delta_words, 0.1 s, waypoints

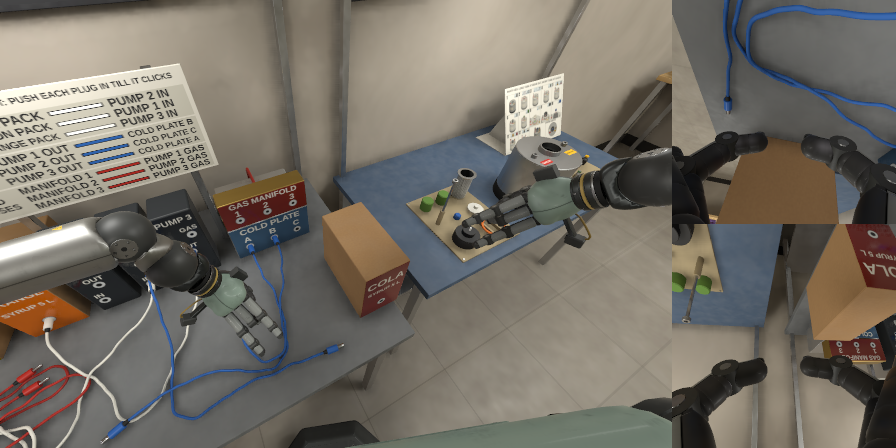R 330 407 405, -45 75 49, -74 0 -68, 25, tips 0 -23 129, 23 101 131, 0 20 130, -23 98 133. L -182 593 276, 38 92 10, -51 12 85, 26, tips 0 23 129, 23 -102 129, 0 -21 131, -23 -96 135. Base. Camera 739, 0 74 67, 100 0 0

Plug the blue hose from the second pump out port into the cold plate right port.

R left 1 tipaway 0 open 1t500500500i500502498m500500500r500504496 L right 44 down 25 near 18 cw 1 open 1t500500500i500500500m500499500r500496496 B500500500
